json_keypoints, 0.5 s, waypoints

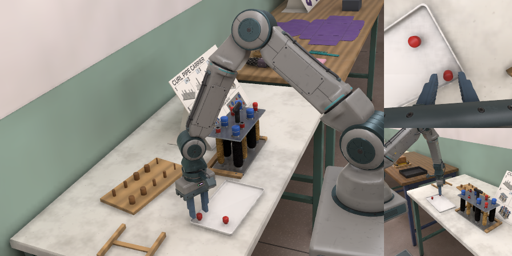R 517 -2 38, 0 0 -100, 58 82 0, 34. Base. Camera 62 1058 906, 35 -82 -46, -94 -34 -10
{"arm": {"points": [516.6, -2.2, 157.7, 501.4, -24.4, 37.6, 532.7, 20.0, 37.7]}, "base": [0.0, 0.0, 0.000]}

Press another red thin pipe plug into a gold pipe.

{"arm": {"points": [516.7, -1.7, 146.5, 501.8, -24.5, 26.5, 533.1, 19.9, 26.5]}, "base": [0.0, 0.0, -0.001]}
